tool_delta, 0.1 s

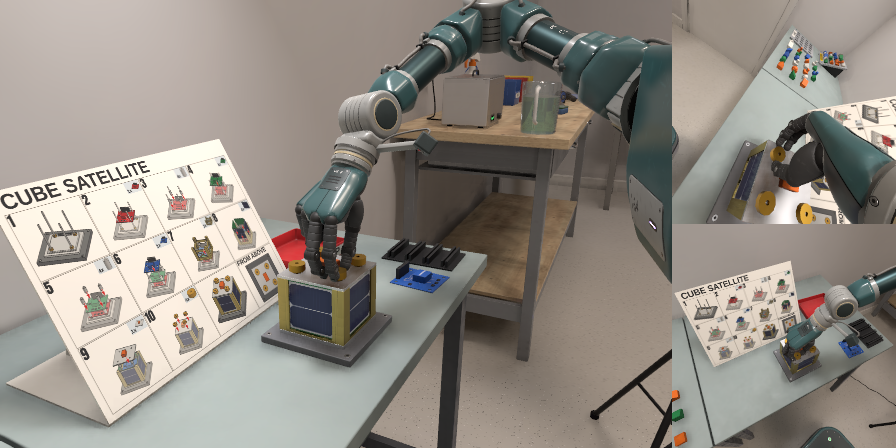R -1 292 704, -1 100 0, -57 -1 -82, 23, tips 15 28 124, 24 65 125, 6 67 125, -10 43 56, -22 42 51. Base. Camera 420, 0 31 95, 100 1 0

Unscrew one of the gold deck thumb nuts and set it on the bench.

R500501500500500518499t500500500i500500500m500500500r500500500l501499501 B500500500
